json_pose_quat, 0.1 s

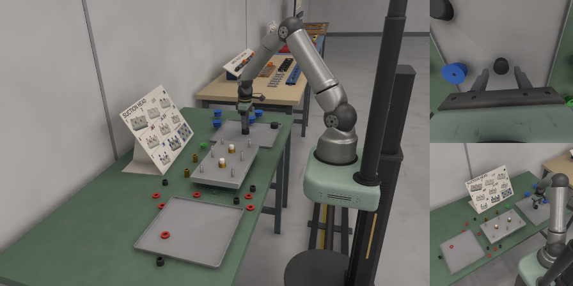R 477 -262 57, 0 0 -100, -2 100 0, 57. Base. Camera 60 1218 700, 33 -84 -44, -94 -35 -5
{"arm": {"position": [0.477, -0.262, 0.057], "rotation": [0.000, 0.008, -1.000, 0.001], "gripper": 0.057}, "base": [0.000, 0.000, 0.000]}

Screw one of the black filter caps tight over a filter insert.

{"arm": {"position": [0.477, -0.262, 0.040], "rotation": [-0.001, 0.008, -1.000, 0.001]}}
